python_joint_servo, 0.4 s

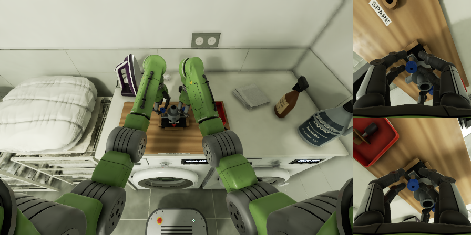R joints -16 20 49 41 124 142 -4, 592 -56 129, 0 0 -100, -81 59 0, 29, tips 18 -23 147, 18 22 147, -18 23 147, -18 -24 147. L joints -12 22 49 38 54 -139 -150, 608 84 130, 0 0 -100, 81 -59 0, 23, tips 18 21 146, 18 -18 146, -18 -22 146, -18 20 146. Torso joints 802. Base. Head 0 54. Camera 109 0 744, 58 0 -82, 0 -100 0
right.servo_j([-0.273, 0.350, 0.856, 0.723, 2.164, 2.485, -0.073])
right.gripper.move(0.029)
right.move_thumb(0.018, -0.023, 0.147)
right.move_index(0.018, 0.022, 0.147)
right.move_middle(-0.018, 0.023, 0.147)
right.move_ring(-0.018, -0.024, 0.147)
left.servo_j([-0.214, 0.386, 0.857, 0.659, 0.934, -2.432, -2.622])
left.gripper.move(0.023)
left.move_thumb(0.018, 0.021, 0.146)
left.move_index(0.018, -0.018, 0.146)
left.move_middle(-0.018, -0.022, 0.146)
left.move_ring(-0.018, 0.020, 0.146)
torso.move(0.802)
base.move(0.000, 0.000, 0.000)
head.move(-0.001, 0.950)

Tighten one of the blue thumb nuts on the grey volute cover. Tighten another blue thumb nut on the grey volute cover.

right.servo_j([-0.260, 0.405, 0.917, 0.526, 2.273, 2.339, -0.929])
right.gripper.move(0.030)
right.move_index(0.018, 0.023, 0.147)
right.move_ring(-0.018, -0.023, 0.147)
left.servo_j([-0.216, 0.269, 1.089, 0.499, 0.876, -2.354, -1.728])
left.gripper.move(0.029)
left.move_thumb(0.018, 0.023, 0.147)
left.move_index(0.018, -0.023, 0.146)
left.move_middle(-0.018, -0.023, 0.146)
left.move_ring(-0.018, 0.024, 0.146)
